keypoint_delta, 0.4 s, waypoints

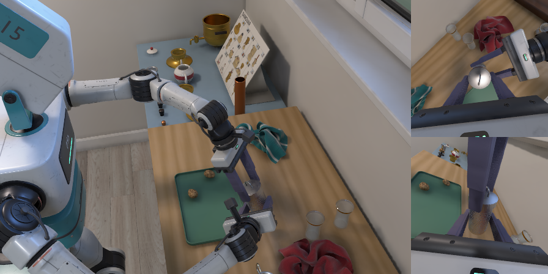R 112 948 825, 25 43 86, 92 -38 -8, 57. L 86 886 830, 37 92 -11, -43 7 -90, 65. Base. Camera 1053, -3 64 77, 100 4 0

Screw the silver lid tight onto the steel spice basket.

R500500501507496500492503501 L500500501467519553532481441 B500500500
